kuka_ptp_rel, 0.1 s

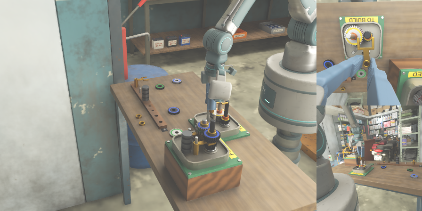R joints -29 35 104 0 41 34, 511 266 931, 1 1 -100, 9 100 1, 16. Torso joints 196. Base. Camera 846 1301 1567, -11 -85 -51, -99 13 0

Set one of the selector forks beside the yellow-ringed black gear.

PTP_REL {A1 -0.16, A2 -0.17, A3 0.62, A4 0.01, A5 -0.44, A6 0.15}
GRIP(0.3)
